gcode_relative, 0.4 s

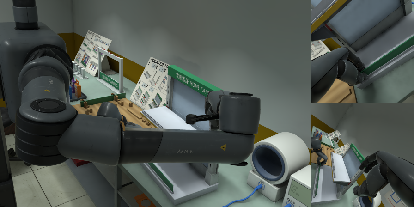R 416 -432 410, 28 41 -87, 48 73 50, 50, tips 17 13 124, 27 80 125, 6 80 125, -16 80 121. L 440 23 58, 11 -5 -99, -99 3 -11, 0, tips 17 -40 123, 24 -54 125, 6 -54 125, -13 -50 121. Base. Camera -79 -957 764, 47 78 -41, 87 -50 5

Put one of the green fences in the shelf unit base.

T1 G91 G1 X0.0 Y0.0 Z0.0 A0.0 B0.0 C0.0 S50.3
T2 G91 G1 X0.0 Y0.0 Z0.0 A0.0 B0.0 C0.0 S5.7
T2 M100 (thumb) -0.7 8.8 1.5
T2 M100 (index) 0.7 -8.1 1.5
T2 M100 (middle) 0.0 -6.7 1.0
T2 M100 (ring) -0.3 -6.3 -0.1
